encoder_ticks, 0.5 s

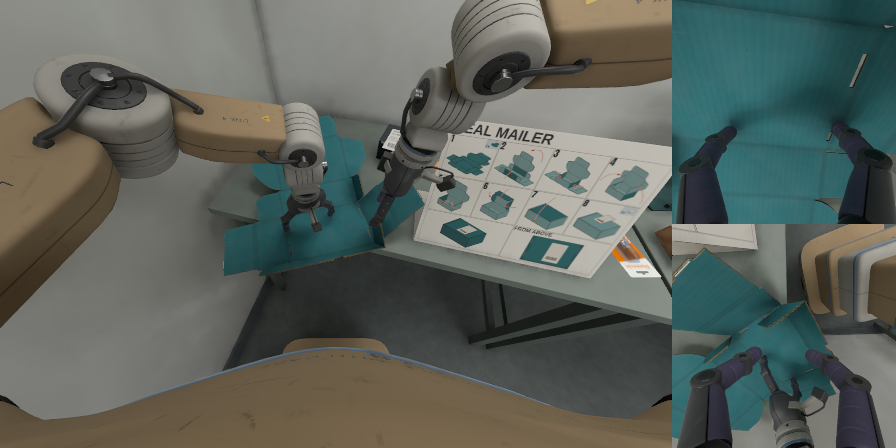R joints 113 17 -104 103 -65 15 20, 390 -90 153, 7 20 -98, -94 34 0, 50, tips 0 -34 146, 0 33 147. L joints 96 -6 -116 72 -68 1 102, 455 74 21, 20 7 -98, -39 92 -2, 111, tips 0 64 147, 0 -63 146. Torso joints 517. Base. Head 0 55. Camera 93 -1 525, 57 0 -82, 0 -100 0
3336,2240,859,3225,1304,2220,2270,50,0,-34,146,0,33,147,3143,1979,728,2867,1278,2056,3211,111,0,64,147,0,-63,146,517,0,0,2048,2047,2674

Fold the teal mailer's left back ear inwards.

3333,2240,858,3226,1306,2216,2270,50,0,-34,146,0,33,147,3153,1969,694,2852,1319,2082,3150,111,0,64,147,0,-63,147,519,3,-37,2107,2048,2674
